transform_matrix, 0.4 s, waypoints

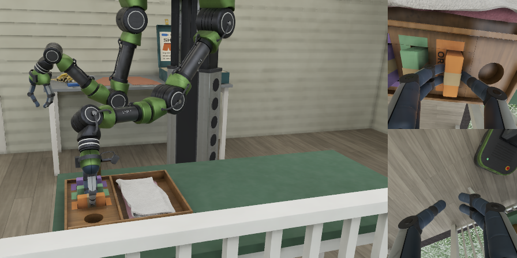R 424 -452 203, 0 0 -100, -45 89 0, 23, tips 0 -20 145, 12 19 147, -12 19 147. L 721 178 57, -1 -2 -100, 62 79 -2, 24, tips 0 20 145, 12 -20 147, -12 -21 146. Base. Camera 1411 967 575, -81 -51 -28, -54 84 3
right matrix: -0.894 -0.449 0.000 0.424 -0.449 0.894 0.001 -0.452 0.000 0.001 -1.000 0.203; gripper: 0.023; thumb: 0.000 -0.020 0.145; index: 0.012 0.019 0.147; middle: -0.012 0.019 0.147
left matrix: -0.787 0.617 -0.008 0.721 0.617 0.787 -0.017 0.178 -0.004 -0.018 -1.000 0.057; gripper: 0.024; thumb: 0.000 0.020 0.145; index: 0.012 -0.020 0.147; middle: -0.012 -0.021 0.146
base: 0.000 0.000 0.000

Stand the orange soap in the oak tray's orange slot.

right matrix: -0.894 -0.449 -0.001 0.425 -0.449 0.894 0.002 -0.452 0.000 0.002 -1.000 0.203; gripper: 0.022
left matrix: -0.787 0.616 -0.007 0.716 0.616 0.787 -0.017 0.173 -0.005 -0.018 -1.000 0.097; gripper: 0.030; thumb: 0.000 0.025 0.145; index: 0.012 -0.024 0.147; middle: -0.012 -0.025 0.146
